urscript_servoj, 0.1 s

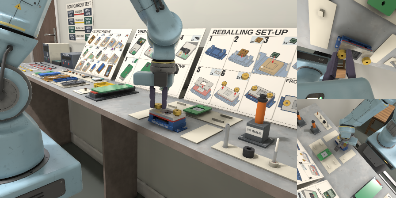R joints 8 20 -16 128 0 39 104, 415 -139 53, 1 0 -100, 57 -82 1, 20. Torso joints 412. Camera -29 -548 237, 66 70 -27, 73 -69 2
servoj([0.1362, 0.3434, -0.2834, 2.2262, 0.0060, 0.6752, 1.8114])
rq_move(184)
set_torso([0.412])

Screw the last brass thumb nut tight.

servoj([0.0306, 0.3482, -0.4182, 2.2330, 0.0858, 0.6963, 2.1864])
rq_move(255)
